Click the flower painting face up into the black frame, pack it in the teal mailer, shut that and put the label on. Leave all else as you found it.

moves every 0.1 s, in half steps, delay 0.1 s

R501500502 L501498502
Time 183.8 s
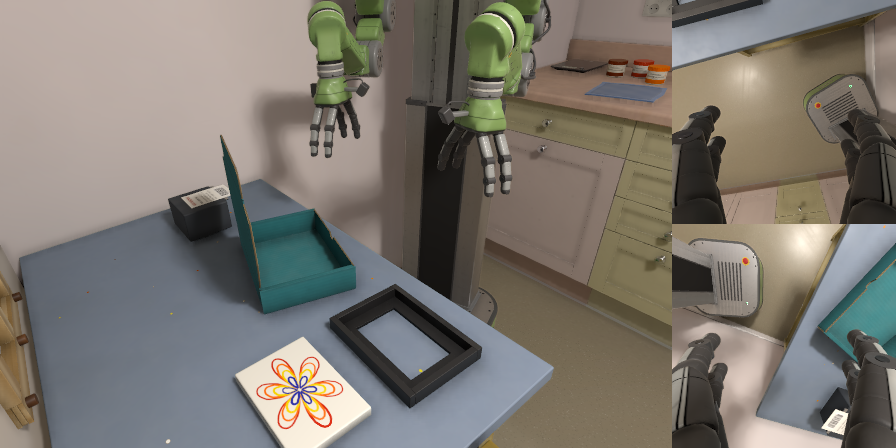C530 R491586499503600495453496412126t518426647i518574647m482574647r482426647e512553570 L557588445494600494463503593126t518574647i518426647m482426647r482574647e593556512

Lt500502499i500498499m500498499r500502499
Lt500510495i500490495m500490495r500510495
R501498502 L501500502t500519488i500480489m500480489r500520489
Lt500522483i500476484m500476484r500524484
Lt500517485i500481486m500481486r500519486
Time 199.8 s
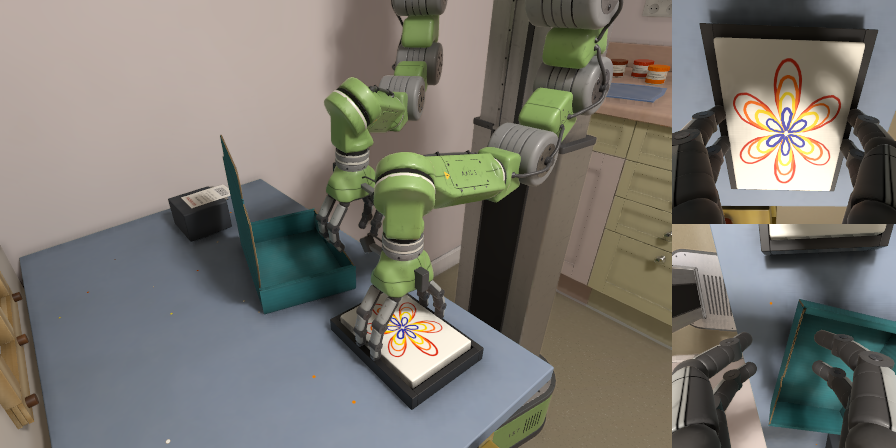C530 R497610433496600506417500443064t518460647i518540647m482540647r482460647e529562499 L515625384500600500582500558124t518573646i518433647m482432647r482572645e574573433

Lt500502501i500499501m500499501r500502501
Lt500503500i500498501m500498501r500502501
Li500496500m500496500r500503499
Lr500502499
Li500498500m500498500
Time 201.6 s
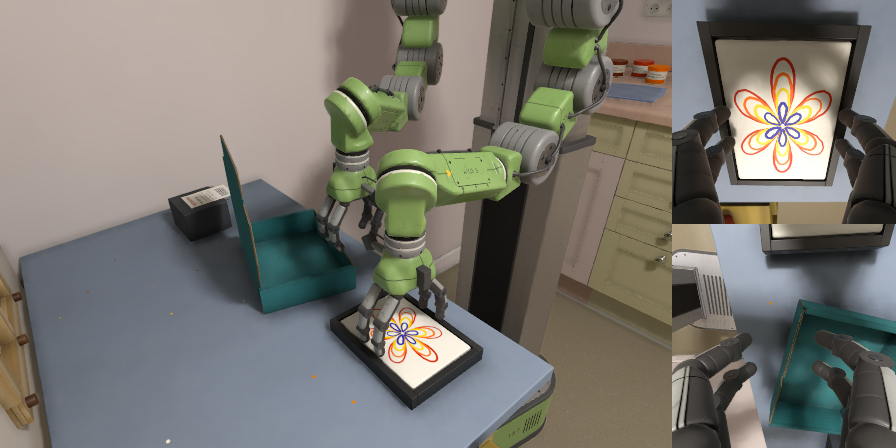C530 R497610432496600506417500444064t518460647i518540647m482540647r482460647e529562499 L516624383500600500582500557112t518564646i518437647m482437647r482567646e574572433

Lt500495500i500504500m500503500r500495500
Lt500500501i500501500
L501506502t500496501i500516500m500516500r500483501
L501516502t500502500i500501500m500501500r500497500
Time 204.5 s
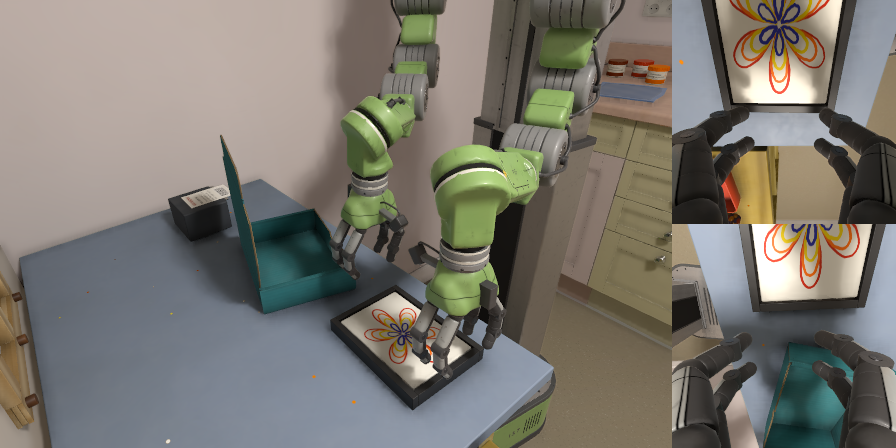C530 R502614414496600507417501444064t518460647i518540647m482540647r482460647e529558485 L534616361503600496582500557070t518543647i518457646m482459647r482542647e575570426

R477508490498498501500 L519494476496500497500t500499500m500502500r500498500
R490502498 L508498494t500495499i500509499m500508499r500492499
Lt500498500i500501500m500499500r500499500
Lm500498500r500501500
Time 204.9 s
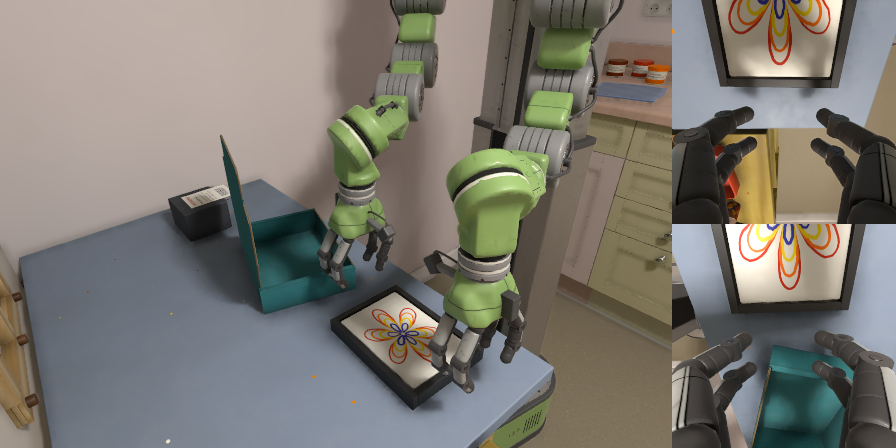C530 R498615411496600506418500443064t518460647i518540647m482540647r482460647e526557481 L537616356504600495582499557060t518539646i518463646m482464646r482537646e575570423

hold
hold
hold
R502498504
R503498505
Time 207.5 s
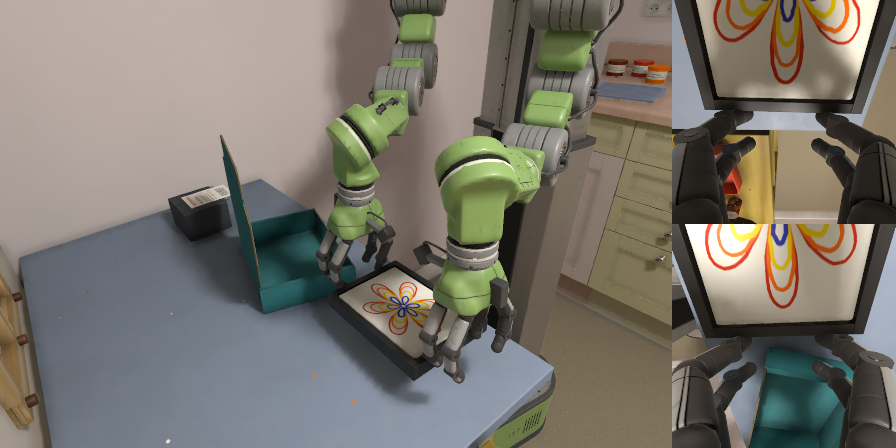C530 R498613409496600506418500442064t518460647i518540647m482540647r482460647e525553478 L534612358505600494581500559063t518540646i518460646m482460646r482539646e574569423

Ri500501499 L492498511
Rt502500499
hold
hold
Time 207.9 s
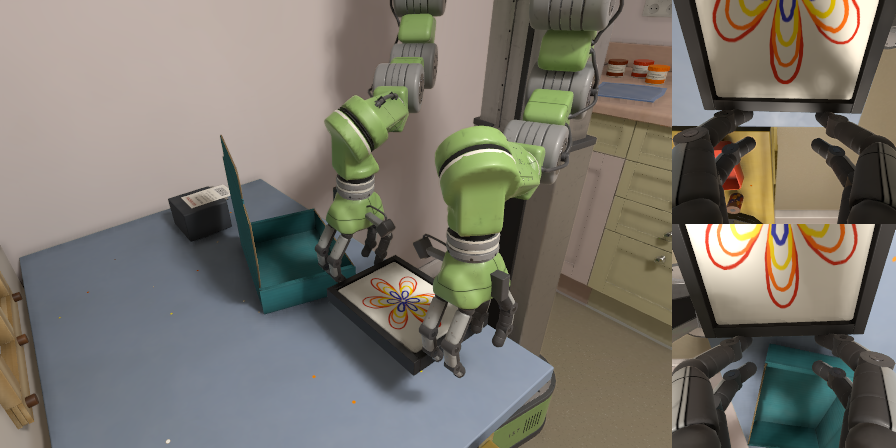C530 R497611409496600507418501442064t518460646i518540646m482540647r482460647e525552478 L534610357505600494581499558063t518540646i518460646m482460646r482539646e573568423

Ri500501500 B499501498
B494506488
Rt502500500 Li500499500 B486515471
Lt502501500 B478525453
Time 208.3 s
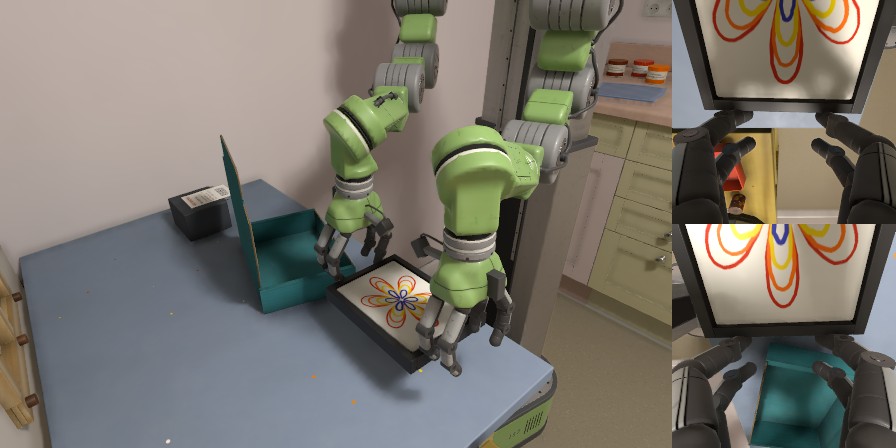C530 R497611410496600507417501444064t518460646i518540646m482540647r482460647e526552478 L532610358505600494582499557063t518540646i518460646m482460646r482539646e574568423

Lt502501501i500499501 B473531442
B472532441
Rt501500501 B476528448
Ri500501501 Lt502501500i500499500 B483520462
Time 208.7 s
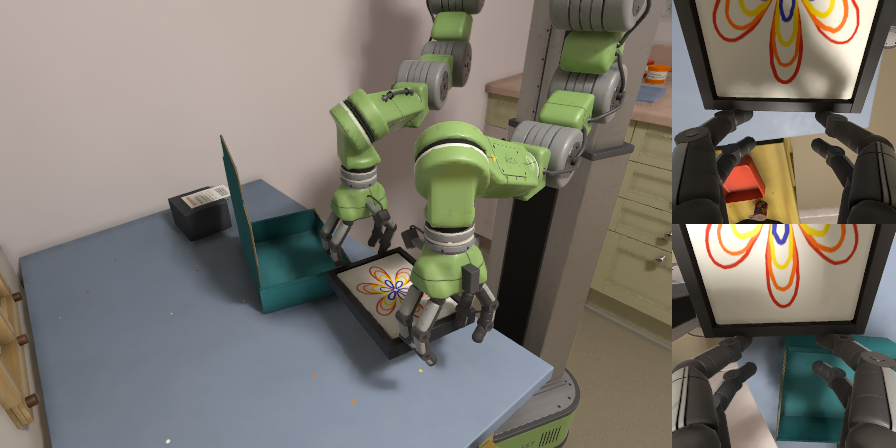C530 R500611418497600507409500458064t519460646i518540646m482540647r482460647e538552481 L527610362504600493590500543064t518540647i518460647m482460646r482539646e577568420

B492509481
Lt502501499
Li500499499
hold
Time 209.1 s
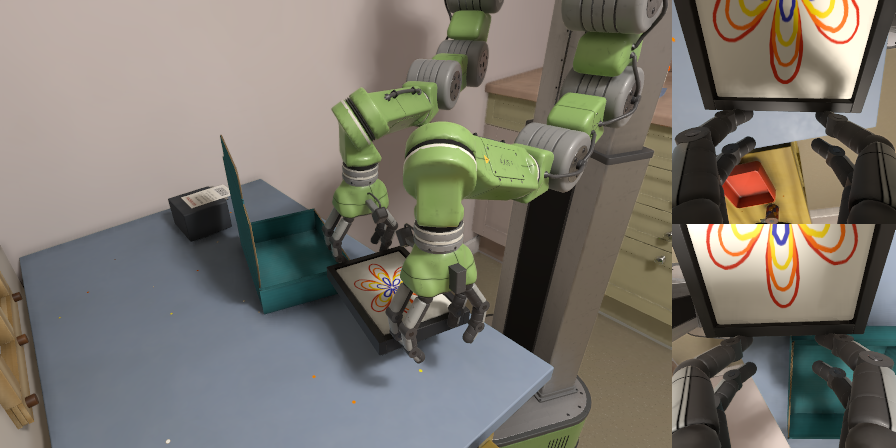C530 R500611421498600508407501462064t518460647i518540647m482540647r482460647e543552482 L524610363504600493592499538064t519540647i518460647m482460646r482539646e577568418

hold
Rt502499499i500501499
hold
hold
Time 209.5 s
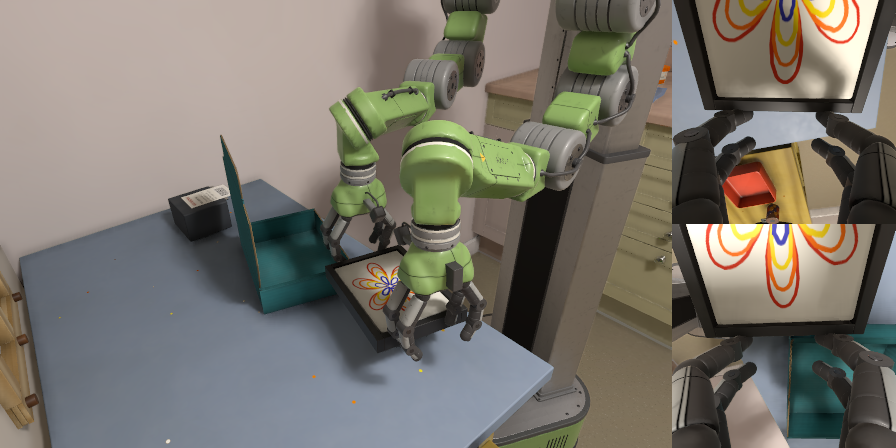C530 R500611421498600508407501462064t518460647i518540647m482540647r482460647e542552482 L524610363504600493592499538064t519540647i518460647m482460646r482539646e577568418

hold
Ri500501500
hold
Li500498500
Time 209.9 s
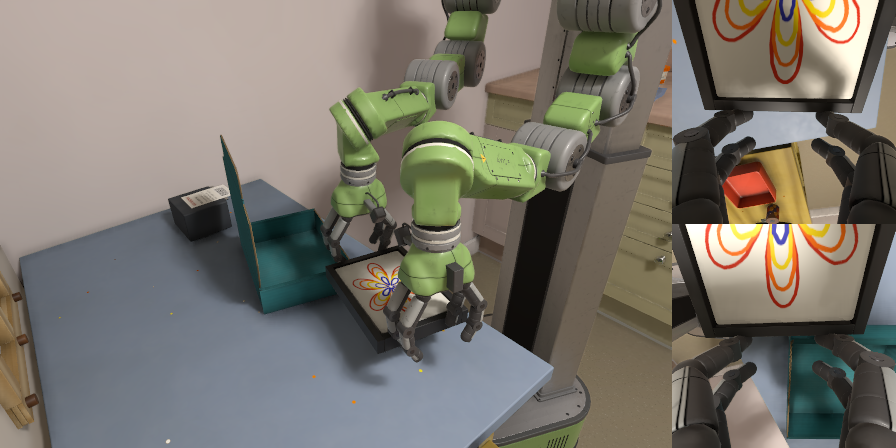C530 R500611421498600508407501462064t519460646i518540646m482540647r482460647e543552482 L524610363504600493593499538064t519540647i518460647m482460646r482539646e577568418

hold
hold
hold
hold
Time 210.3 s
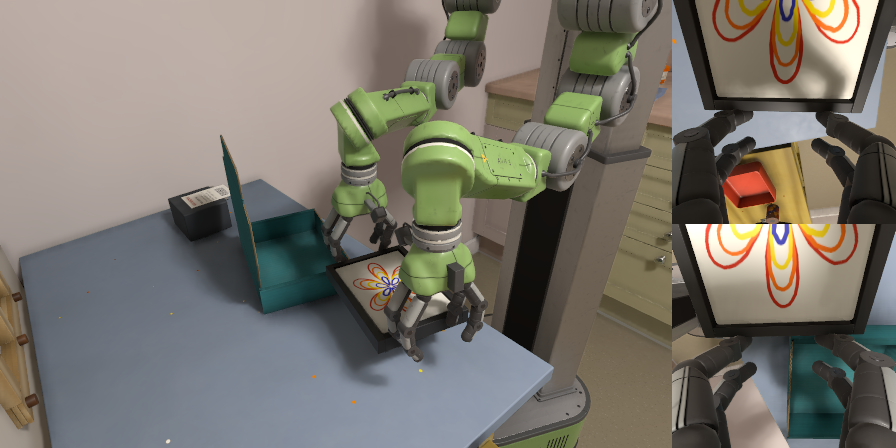C530 R500611421498600508407501462064t519460646i518540647m482540647r482460647e543552482 L524610363504600493593499538064t519540647i518460647m482460646r482539646e577568418

R489494510496502500500 L476500533
R473494530 L457500552
R457494547496502500500 L441500569
R449494554 L434498577
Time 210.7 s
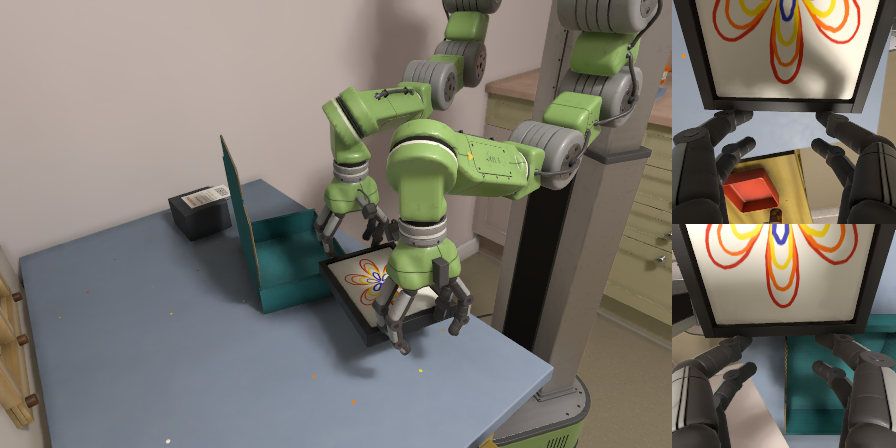C530 R495611426497600507407500463064t519460646i518540647m482540647r482460647e542553485 L519610368504600493593499538064t519540647i518460647m482460646r482539646e576567419

R445496558497502499500t501499501 L430500582t501500500
R445494558 L429500580502502504500
R446496557498502501500 L429500580
R446496557496502502500 L431500579
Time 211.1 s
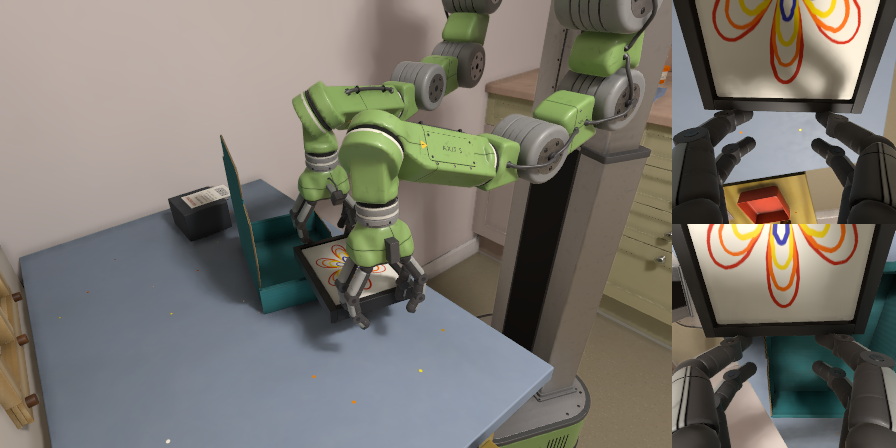C530 R484612438498600507407501464064t518460647i518540647m482540647r482460647e537554491 L507611380504600492593499537064t518540647i518460647m482460646r482539646e571566421

R446496560 L431500579
R446496560497502499500e485498515 L432498581e453492513
R444496561 L430498582504502503500
R443496559t502498499 L429498580
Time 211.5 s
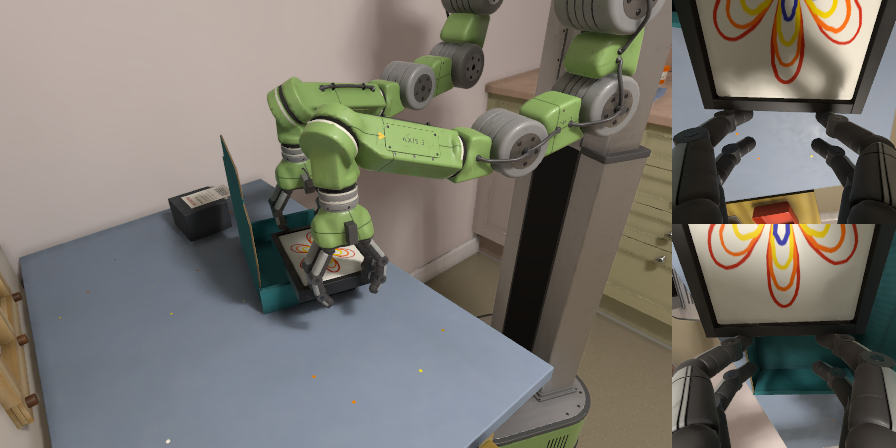C530 R470612454498600507406501465064t518461647i518541647m482540647r482460647e532555497 L492612395504600492593500536064t518540647i518460647m482460646r482539646e563564424

R443496559496500502500 L429496580
R446496557 L433496578501500502500
R454498551498502501500 L440496572
R463496537t501498500 L452496559502500504500
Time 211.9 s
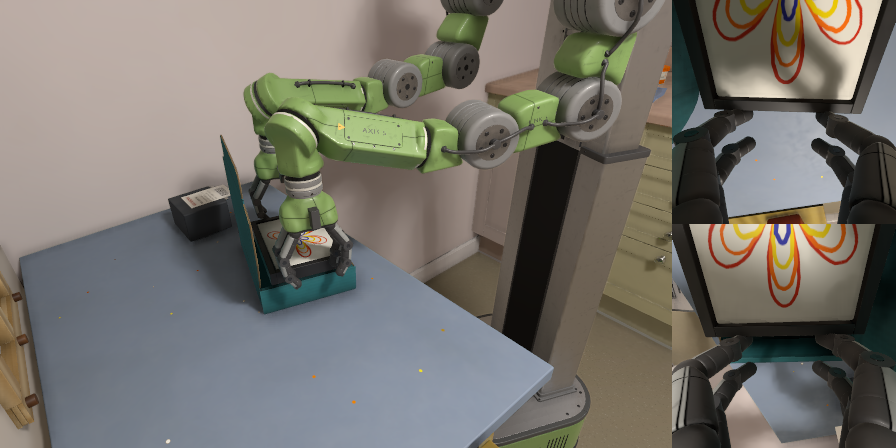C530 R459612466498600507406500466064t519461646i518541647m482540647r482460647e526555503 L480612406504600492594499535064t518540647i518460647m482460646r482539646e553560427

R482496516i500499500 L473496539
R497494499 L489494522
Rt501498500 Lt502500499i500498500
hold
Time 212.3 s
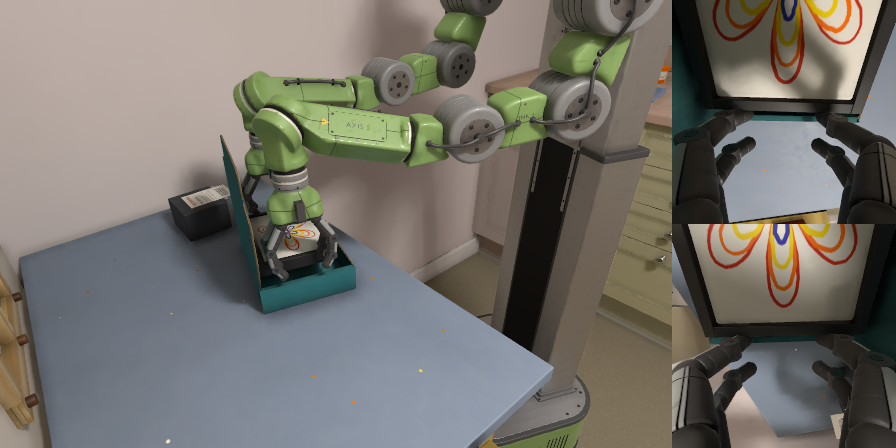C530 R453612472498600507406500467064t519460646i518540647m482540647r482460647e523554505 L474612413503600492594500534064t518540647i518460647m482460646r482539646e548558429

hold
hold
R505510488497498499500 L497510511t502500500
R506522486497496499500 L500522509503496501500
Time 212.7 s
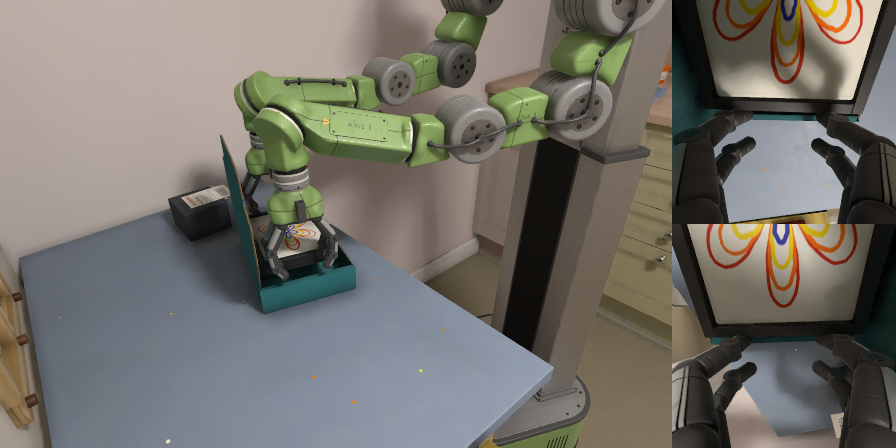C530 R453612472498600507406500467064t519460646i518540647m482540647r482460647e523554505 L474612413503600492594500534064t518540646i518460647m482460646r482539646e548558429

R506532486 L501532511
R506534486 L498532510t502500501
R507536487 L497536511
R505534488t500498501 L497534511i500497500
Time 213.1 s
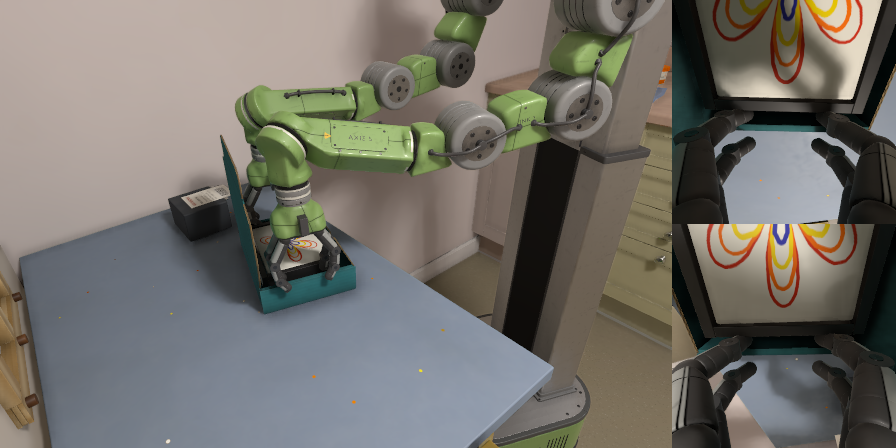C530 R453620472498600507406501465064t519460646i518540647m482540647r482460647e522556504 L474619412504600492594499535064t519540647i518460647m482460646r482539646e549561429

R506530490 L496530513
R506524490 L495522512
R508520489 L497518511502498504500
R508516489 L497514511
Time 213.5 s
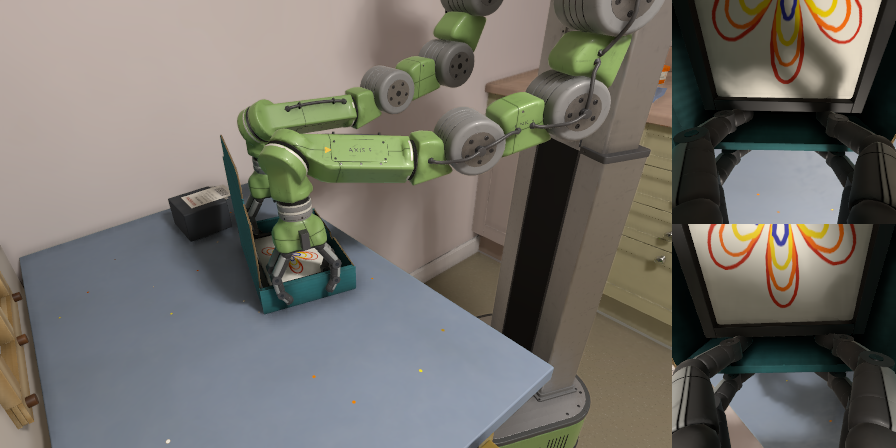C530 R453626472498600507406501466064t518460647i518540647m482540647r482460647e522558504 L474626413504600492594499535064t519540647i518460647m482460646r482539646e549564429

R503508494t501498499i500500499 L498506505t502499499
R503504501t502498499 L500504500
R501504502498498501500 L501504497
R501502502 L501502497t501499500
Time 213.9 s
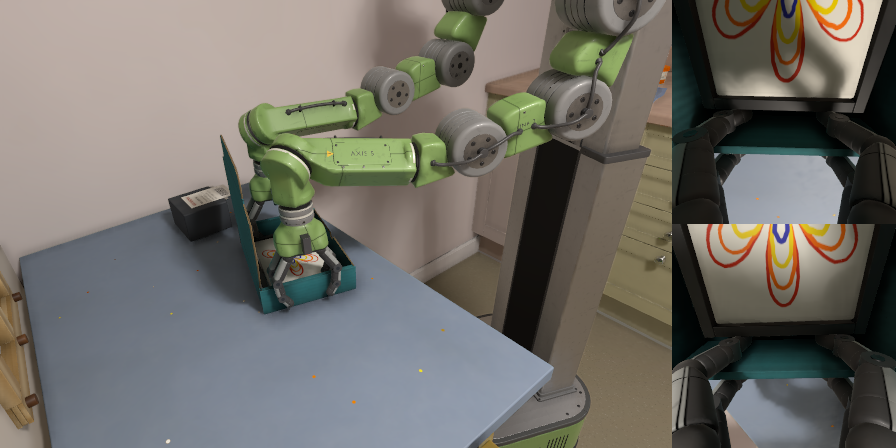C530 R453628472498600506406500465065t519459646i518540646m482540647r482460647e522559504 L475628412503600493594500535065t520540646i518459647m482460646r482539646e549565429

Li500501500
Rt500500501i500501501 Li500502500
Lt500499500
Rt500501500
R503494501t499501500e497486499 L503494501t499500500e497486499
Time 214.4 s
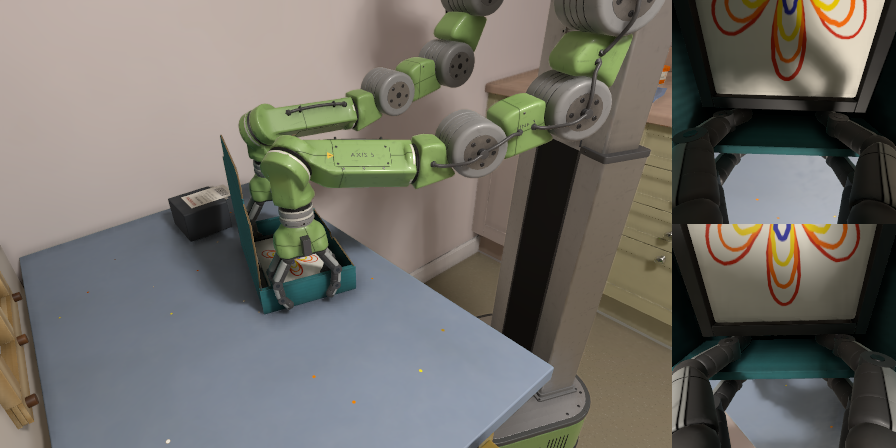C530 R452628472498600506406500465066t519459647i518541646m482540647r482460647e522560505 L474628412503600493593500536064t520540646i518459647m482460646r482539646e549565429

R503474501i500499500 L503472501e497480499
R503448501 L501446502t499500500
R503432505498502501500 L503432501
R500426509496502500500t500503500i500497500m500497500r500503500 L504426495504498503500t499497500i500503500m500503500r500497500
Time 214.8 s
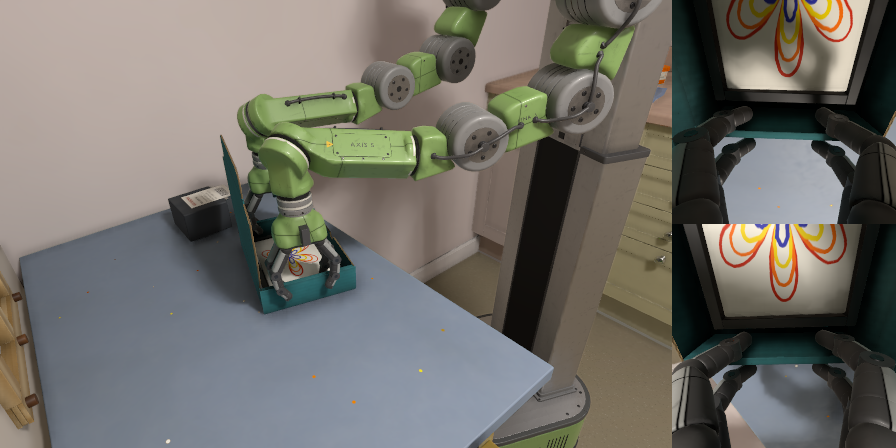C530 R453622472498600506406500465065t518460647i518540647m482540647r482460647e523556505 L474621412502600493593500536064t519540646i518460647m482460646r482539646e550562429

R490432519487506496500t500508500i500492500m500492500r500508500 L504432482513494507500t500492500i500508500m500508500r500492500
R482444530476510492500t500512500i500488500m500488500r500512500 L503444467523490510500t500488500i500512500m500512500r500488500
R475450538467512493500t500511500i500488500m500489500r500511500 L502454456530488514500t500490500i500512500m500511500r500489500
R472456542465512493500t500509498i500487497m500487497r500513497 L500454453532488517500t500492499i500513498m500512498r500488498
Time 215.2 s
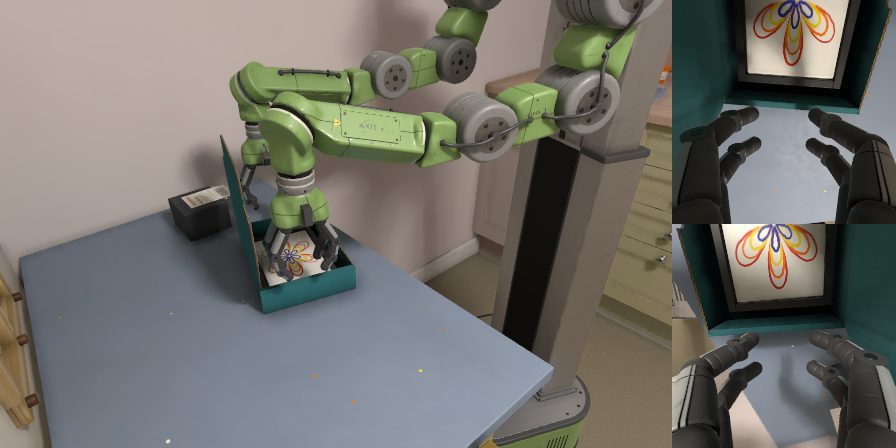C530 R450609476500600493405498470046t518469647i518532647m482531647r482469647e521551509 L475608407496600504591502541046t519530646i518468647m482469647r482531646e551557425

R471456544464514492500t500502500i500499500m500498500r500502500 L502454452532488517500t500499500i500501500m500501500r500499500
R470456543464514492500t500506498i500493498m500492498r500508498 L502454452533488516500t500496499i500506499m500506499r500494499
R463454537462514493500t500499500i500502501m500502501r500498501e464480544 L494456449534486518500t500500501i500498501m500498501r500502501
R453456531462514493500t500499501 L481456447534486518500
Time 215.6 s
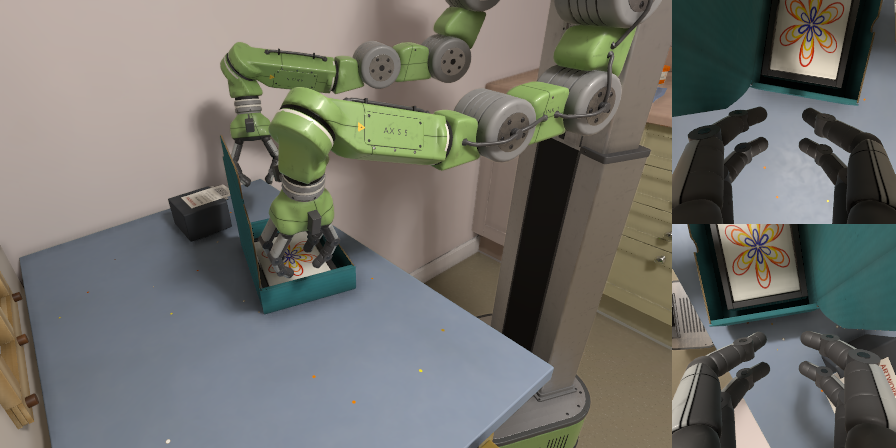C530 R444601483504596471402497479034t518475646i518525646m482524646r482476646e517547519 L474600399485596523588502548035t519526646i518475646m482475646r482525646e554553416

R442456523462514493500 L470456446533486516500
R435456518465514493500 L461454446532488517500i500499500m500499500
R445464515470512495500 L467462454526490516500
R462470513478508498500 L477472465520492512500
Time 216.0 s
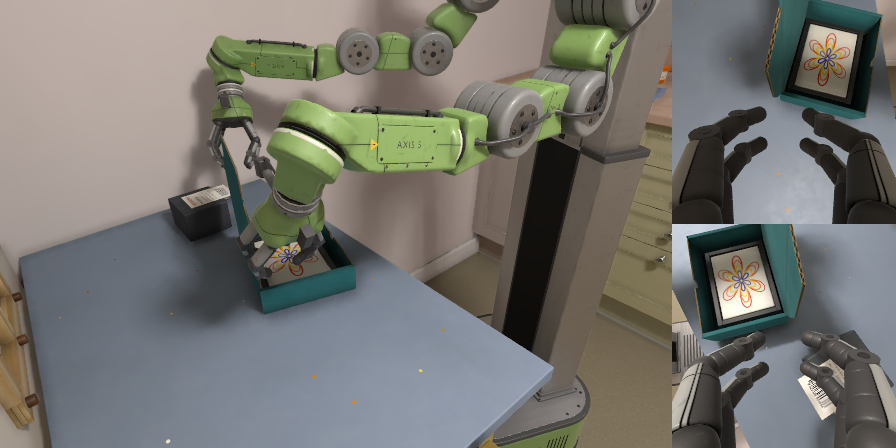C530 R431590487505583444400500490036t518474647i518526646m482525646r482475646e506540527 L467590387468583545582500557036t519526647i518474647m482474646r482526646e551547404

R481482507488504499500 L491482482
R497490504496502500500e488502504 L500492496502498504500e495494494
hold
hold
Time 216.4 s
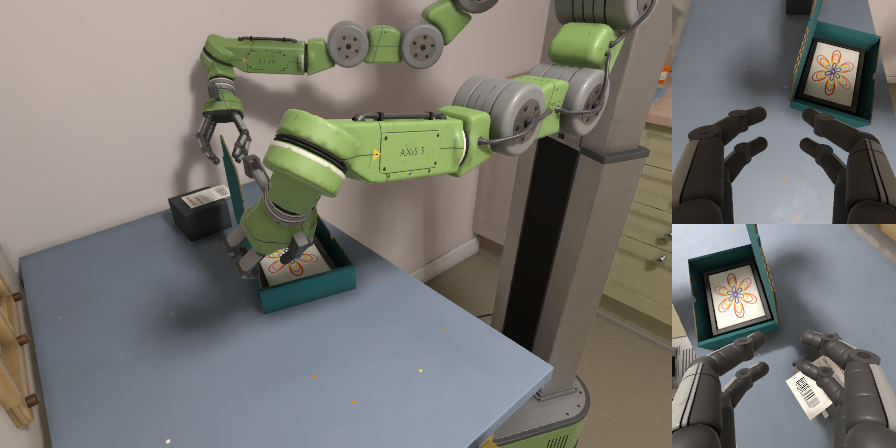C530 R426587488505578438400500493036t518474647i518526646m482525646r482475646e501536530 L464587383464579549580500559036t519526647i518474647m482474646r482526646e549544399

R506498481t500503499i500498500m500498500r500502500 L494498519t500497500i500503500m500502500r500498500
R512500462t500504499i500496499m500496499r500504499 L487498536t500495499i500505499m500505499r500495499
R515498451t500512497i500485496m500485496r500515496 L483498545t500488496i500517495m500517495r500483495
R515496451t500501500i500499500m500498500r500502500 L484498547t500498500i500502500m500502500r500498500
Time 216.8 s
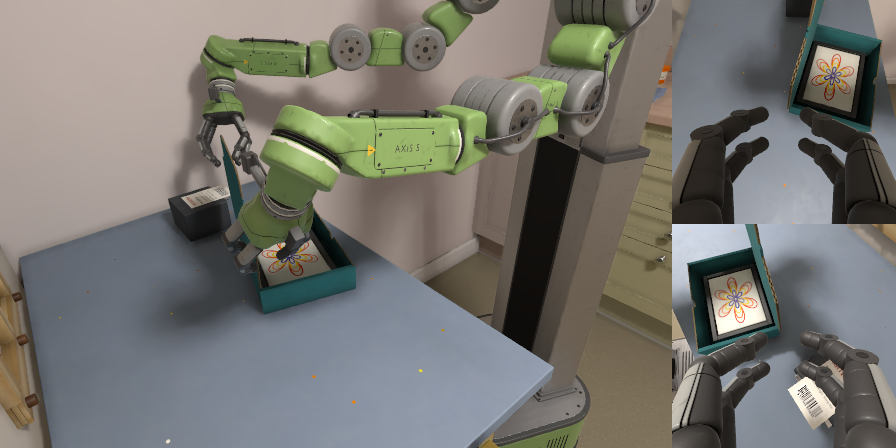C530 R428588483504578438400500493030t518477646i518523646m482523646r482477646e502538528 L462587388463579549580500560028t519522646i518477646m482477646r482523646e549544401

R514496454m500503502r500497502 L485498544t500503501i500497501m500497501
R515496460i500506502 L488498538m500493503r500507503
R510498477m500503501r500497501 L492498524i500496501
Rm500501500r500499500 L498498510
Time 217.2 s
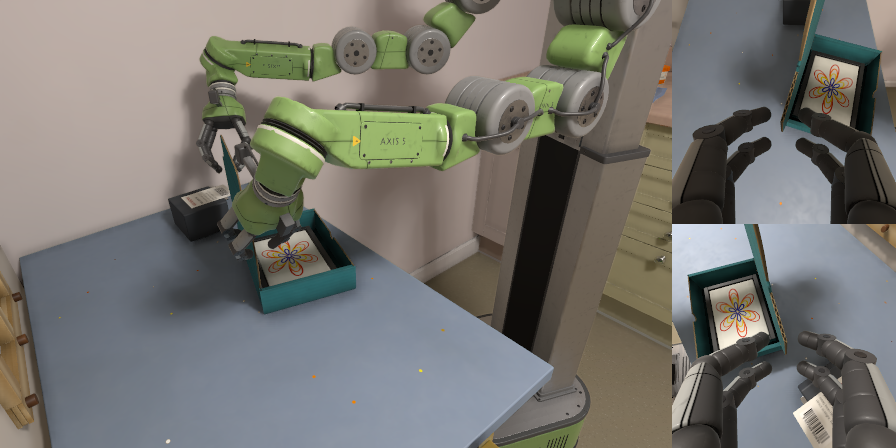C530 R430587474504579438400500493029t518478646i518523646m482522647r482478647e504539524 L459587396463579549580500560028t519522646i518478646m482478646r482522647e548546405

Lr500501500
Rt500502501i500498501m500496500r500504500 Lt500497500i500502500m500503500r500497500
Rt500504501i500496501m500495500r500505500 Lt500495500i500504500m500506500r500494500
Rt500505500i500495500m500495500r500505500 Li500504500
Rt500506500i500494500m500494500r500506500 Lt500495500i500504500m500506500r500494500
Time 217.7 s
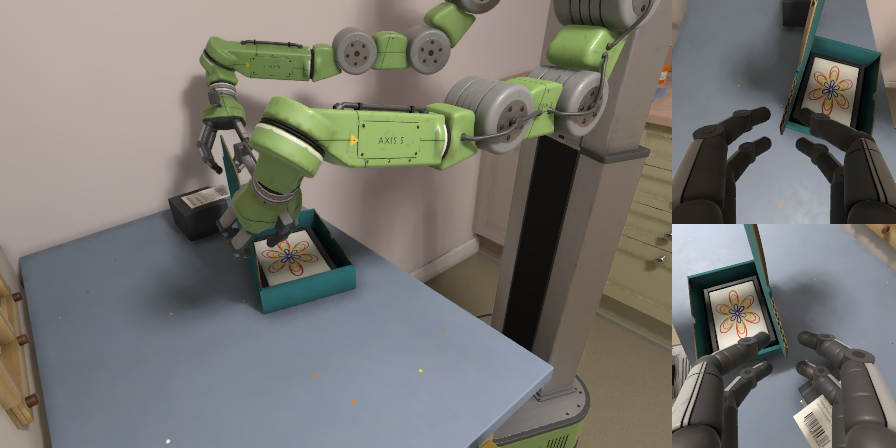C530 R430587474504578438400500493026t518479647i518522647m482520647r482480647e505539523 L458587397463579549580500560025t519520646i518479646m482480647r482520647e548546406

Rt500506500i500494500m500494500r500506500 Lt500495500i500504500m500506500r500494500
Rt500506500i500495500m500494500r500506500 Lt500495500i500504500m500506500r500494500
Rt500506500i500494500m500494500r500506500 Lt500495500i500504500m500506499r500494499
Rt500506500i500494500m500494500r500506500 Lt500495500i500504500m500506499r500494499
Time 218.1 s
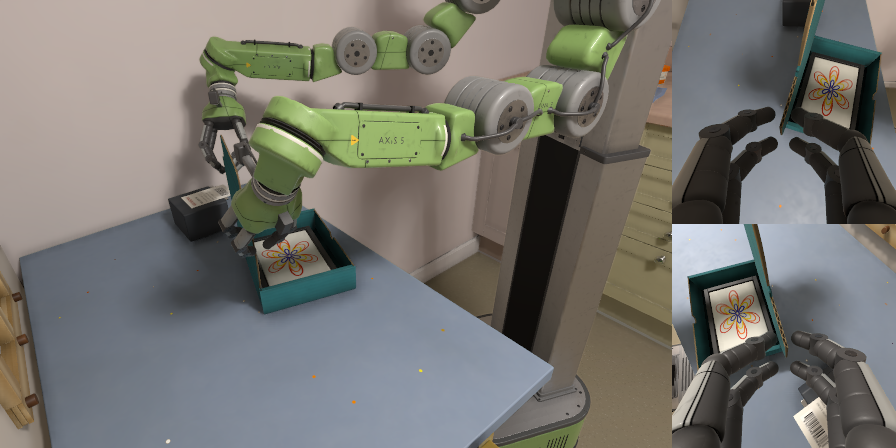C530 R430587474504578438400500493012t518487647i518515647m482513647r482487647e505539523 L458587396463579549580500560014t519514646i518484646m482487647r482513647e548546406

Rt500506500i500494500m500494500r500506500 Lt500495500i500504500m500505500r500495500
Rt500506500i500494500m500494500r500506500 Lt500495500i500504500m500505500r500495500
Rt500502499i500496499m500498499r500502499 Lt500495500i500505500m500504500r500496500
Rt500512493i500481490m500483490r500517490 Lt499500500i500505500
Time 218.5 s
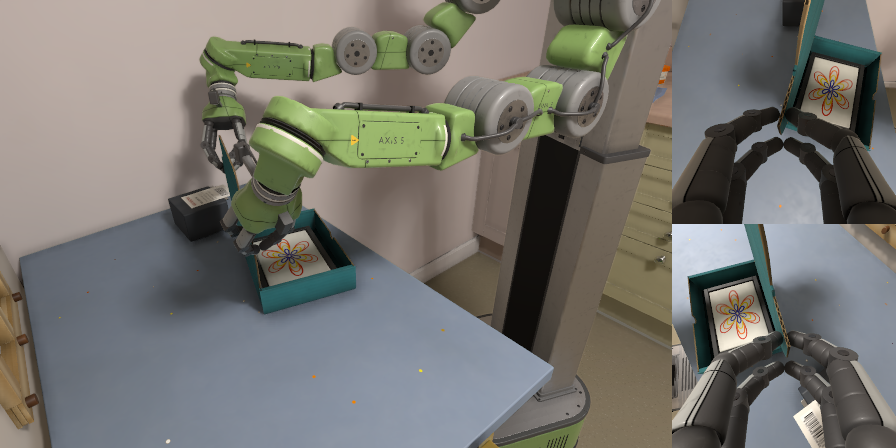C530 R430587474504578438400500493001t518493648i518510648m482507647r482493647e505539523 L458587396463579549580500560004t519508647i518488646m482493647r482507647e548546406

Rt500523485i500465477m500467478r500533478 Lt500499500i500501500m500501500r500499500
Rt500531478i500457466m500459467r500541467 Lt500487493i500517491m500518490r500482490
R503496501t500530479 Lt500475485i500532479m500534477r500466477
Lt500468478i500541468m500542465r500458465
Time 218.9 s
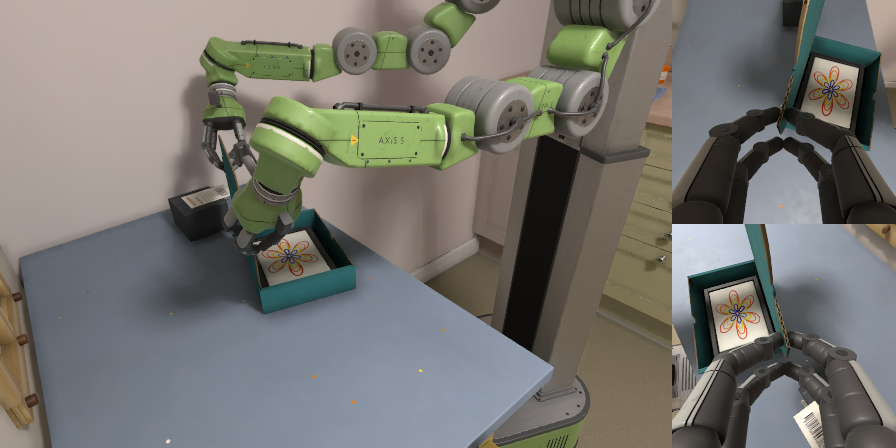C530 R430587474505579438400500493000t518495646i518508646m482505645r482495645e505539523 L458587396463579549580500560000t518506647i518491646m482494647r482506647e548546406

Rt501528480 Lt500470479m500541466r500459466
Lm500541467r500459467
Lt501472480
hold
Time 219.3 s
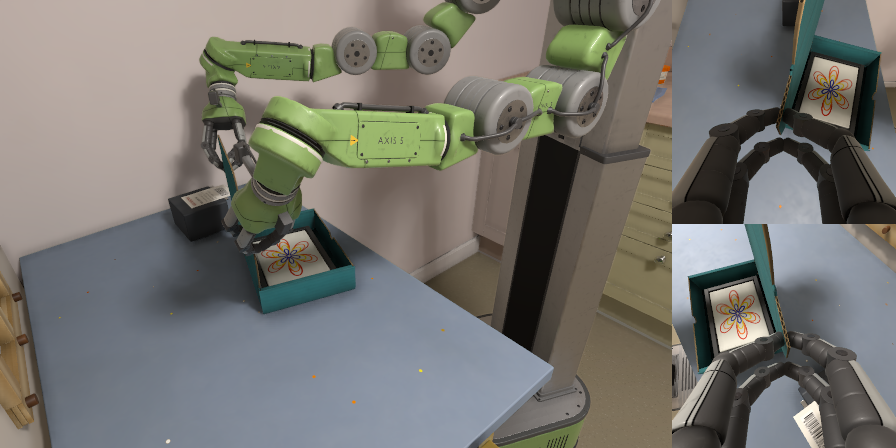C530 R430587473504579438400500493000t518495645i518508646m482505645r482495645e505539523 L458587397463579549580500559000t518504645i518491646m482495645r482504645e548546406

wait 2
R509498504500510500500e496496500 L509496504502490499500e510516506
R516498505500520500500e533530503 L515498508502480499500e507514505
R525498505501530502500 L520498512500470500500e540532529
R530498502500536500500 L524498517499464503500e547540534
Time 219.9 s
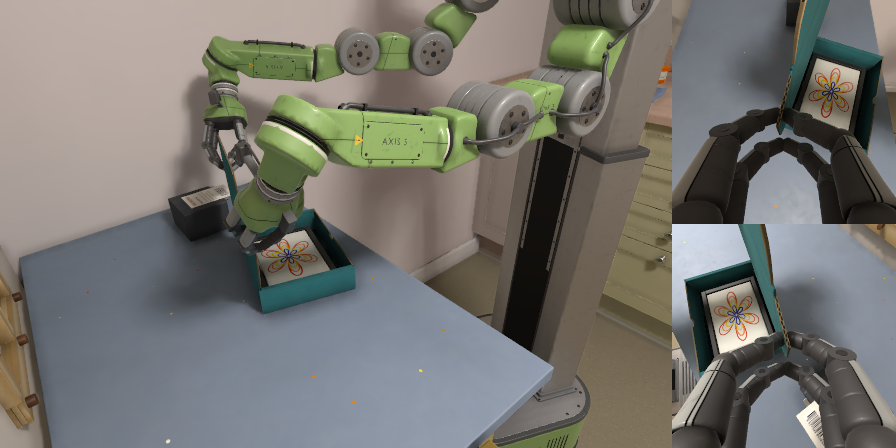C530 R431587474501579438400500499000t518495645i518508646m482505645r482495645e508541523 L459587397461579547576499564000t519504645i518491646m482495645r482504645e550548407

R530496500500538500500 L524496519501462502500
R528498497498538501500t500528481i500457466 L519498519500462500500
R525500492497538499500 L514500522500460500500
R525502487499538498500 L510500524500460500500t501473481
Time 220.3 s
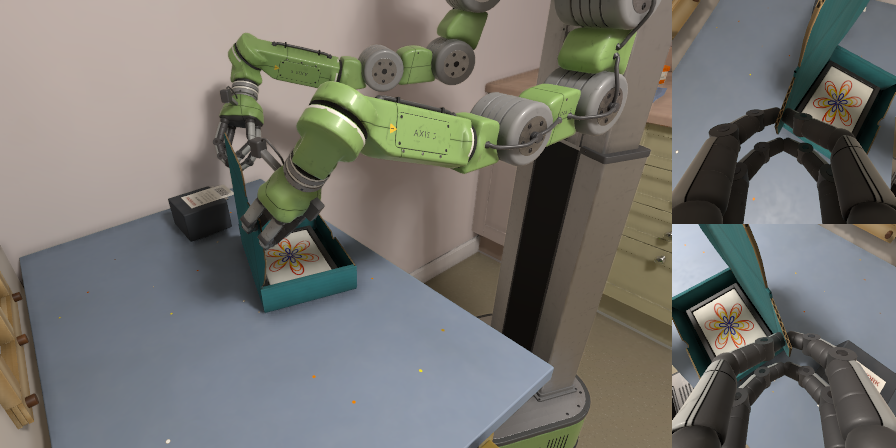C530 R436587474484579441403499526000t518496645i518508646m482505645r482495645e521551524 L463587400450579535557500582000t518503645i518491646m482495645r482504645e560555415

R524500485500538500500 L509500527503462501500
R527500482500538500500t502527482i500457466 L509500529501462502500t501474483
R525498478498538501500 L506498533501462502500
R524498476498536501500 L503498532500464500500
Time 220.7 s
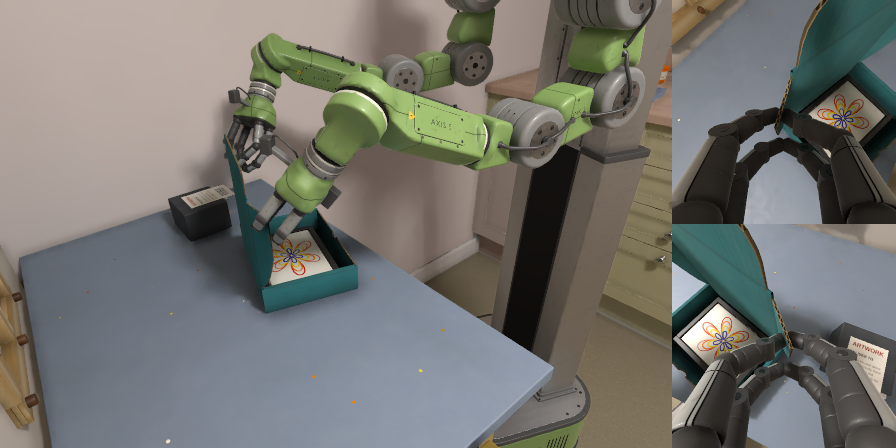C530 R439587473468579448414500552000t517497645i518509646m482505645r482495645e533557523 L465587403442579519531500595000t518503644i518491646m482495645r482504645e569559423

R521500475500536500500 L502498530500464500500
R519500476500536500500 L501500529500464500500
R517500477500538500500 L500500530500462500500
R517500477500538500500 L501500531500462500500
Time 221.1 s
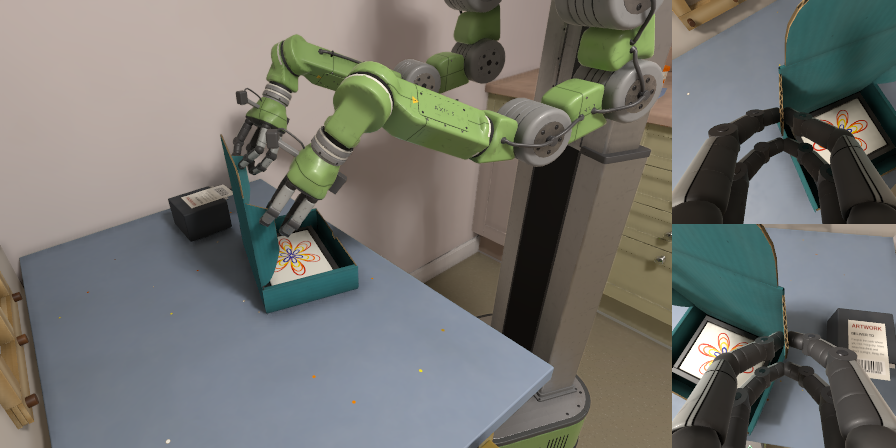C530 R443587470455579458432500573000t519496645i518508646m482505645r482495645e541559521 L466587407439579502504500600000t519503645i518491645m482495645r482504645e574561429

R520502478498536501500 L501502533501464502500
R523502479497534504500 L505502531500466504500
R530508484497532506500 L514508531497468508500
R541514492496526509500 L527514531497474511500
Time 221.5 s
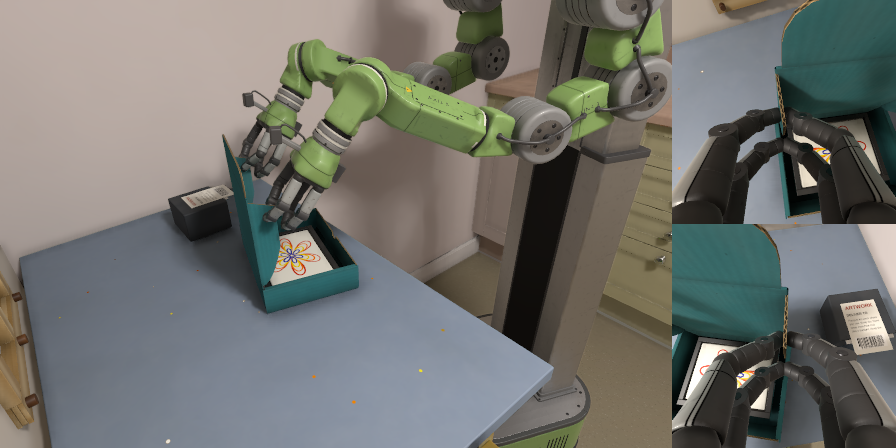C530 R446587467446578470451500587000t519496645i518508646m482505645r482495645e547561519 L466587411439579488480500598000t520504645i518492645m482495645r482504645e577562433

R553524502494516514500 L542524532495484516500t499473481i500540470
R559534510492508520500 L552534530494492519500
R559544514493502522500 L555546528492498520500
R555552514492500520500t498527482 L553552524492500520500
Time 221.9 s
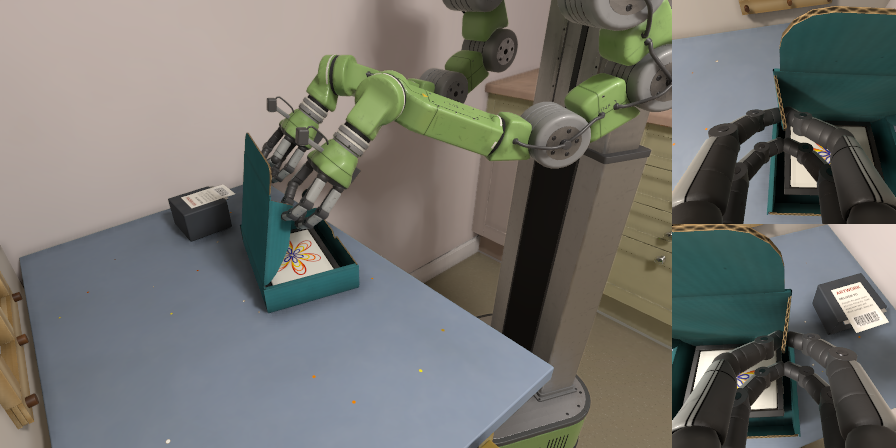C530 R455591468433571477467501595000t520496645i518508646m482505645r482495645e560566523 L473591417434571474463500593000t520504645i518492645m482495645r482504645e589566436

R550558514494498519500 L550558521493502517500
R546562514495498516500 L544564520495502516500
R540568513497498515500 L540568515494502514500
R533570512497498515500 L533570512494502514500
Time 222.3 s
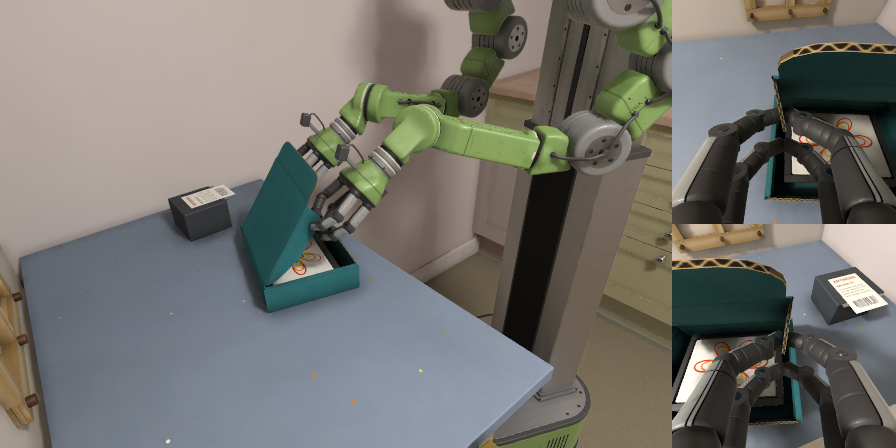C530 R464599471424560474468501595000t519496645i518507646m482505645r482495645e575573533 L482599420426560471463499593000t520504645i518492645m482495645r482504645e607571436

R524568512498496513500 L528568506495504512500
R517560511498496510500 L520560499495504507500
R508538507500496504500 L510538497
L502520499498502501500
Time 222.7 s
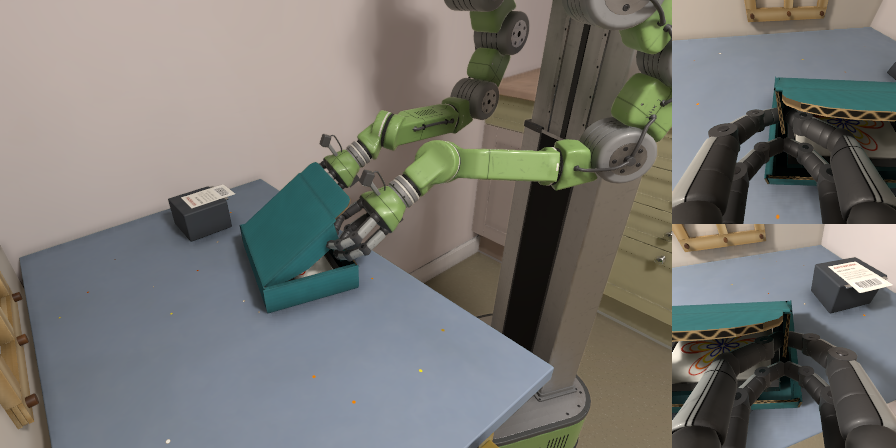C530 R470612474418550471467501594000t519496645i518507646m482505645r482495645e583576539 L489612422419550469464499593000t520504645i518492645m482495645r482504645e616575435

hold
hold
Rt499521487i501466477m500468478r500532478 Lt498473481i501540470
Rt500508496i500487494m500488494r500512494 Li501540470
Rt500499500i500500501m500501500r500499500 Li501540470
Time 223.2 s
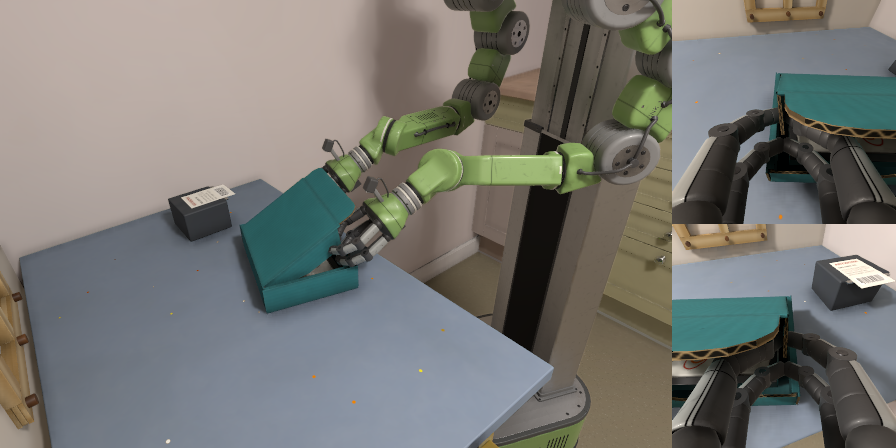C530 R471614475418549470466500594000t519495645i518507646m482505645r482495645e583577539 L490613422418549469465500594000t520504645i518492645m482495645r482504645e617575435

Rt500499500i500501500 Li502540470
Rt500498500i500501500m500501500r500499500 L498504501i502540470
Rt500498500i500501499m500501500r500499500 Li502540470
Rt500494500i500504499m500505500r500495500 Li502540470
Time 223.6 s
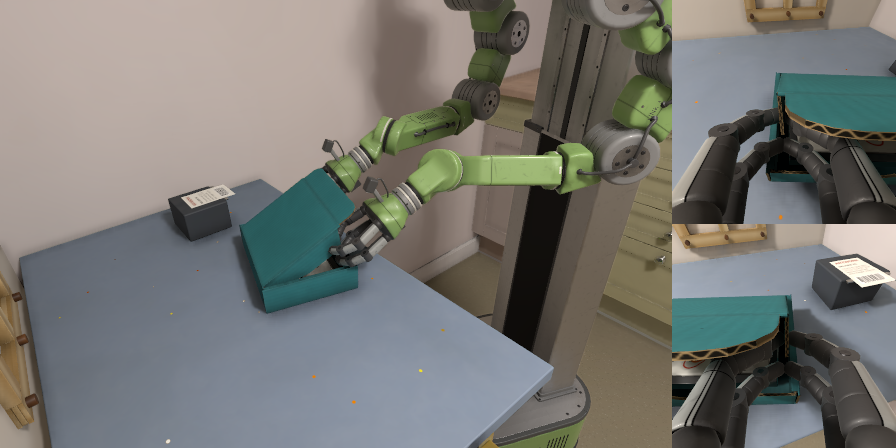C530 R471614475419550470466500594001t519494646i518511647m482507646r482493646e583577539 L490614422418549469465500594000t519504645i518492645m482495645r482504645e617575435

Rt500490500i500509499m500512500r500490500 Li502540470
R500502500t500490500i500509499m500514500r500490500 Li502540470
Rt500494501i500507500m500515501 Li502540470
Ri500501501m500513502 Li502540470
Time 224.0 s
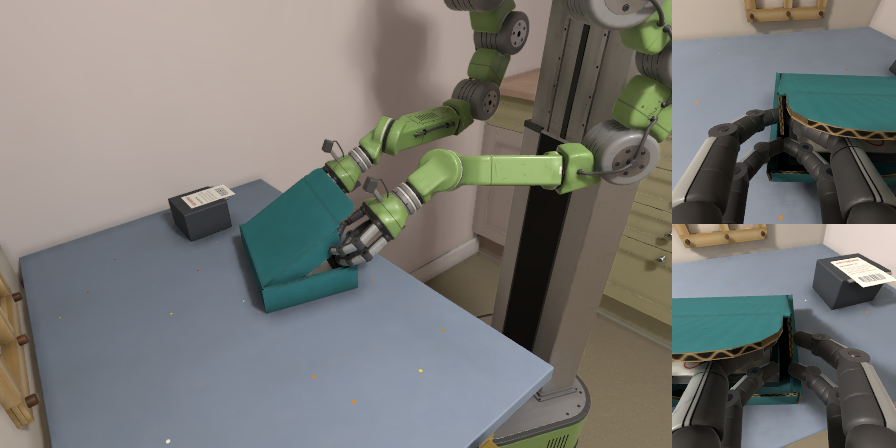C530 R471614474419550470465500594019t519484646i518519646m482513645r482485646e583577539 L490614422418549470465500594000t519504645i518492645m482495645r482504645e617575435

Rt499499501i500498501m500510502 Li502540470
R504498503m500500501 Li502540470
R520496508m500495500 Li502540470
R540494515t500503500i500497500m500498500r500502501 Li502540470
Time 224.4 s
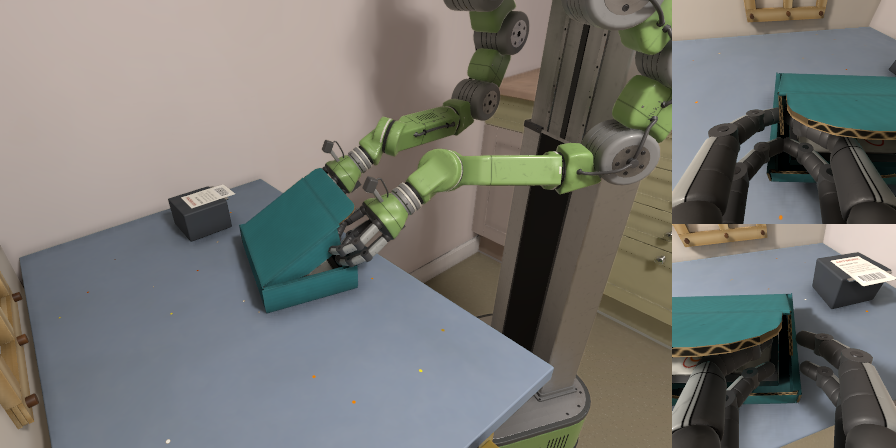C530 R471614475419550470465500594023t518481647i518520647m482525647r482482646e583577539 L490614422418549470465500594000t519504645i518492645m482495645r482504645e617575435

R550492519500498500500t500506500i500495500m500495500r500504501 Li502540470
R550490517504496498500i500495500m500495500r500504500e535492533 Li502540470
R540482511510488497500t500506500i500495500m500495500r500506500e527496522 Li502540470
R530476502517478493500i500494500m500495500r500506500e519498510 Li502540470e498502501
